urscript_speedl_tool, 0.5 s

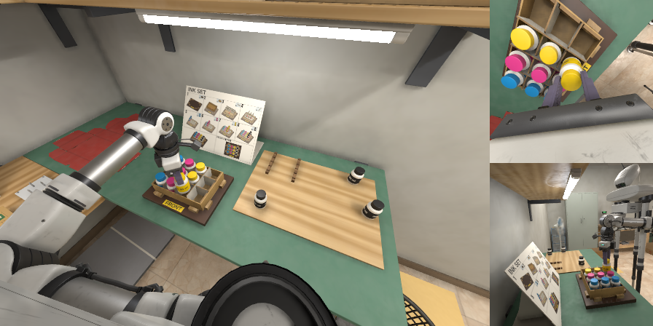R -229 473 392, 0 100 -1, 37 -1 -93, 35. Base. Head 14 46. Camera 623, 0 72 70, 100 0 0

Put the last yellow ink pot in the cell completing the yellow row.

speedl(in_tool([0.001, 0.000, 0.090, 0.00, 0.00, 0.00]), a=5)
rq_move(187)
set_base([0.000, 0.000, 0.000])
set_head([0.00, 0.00])
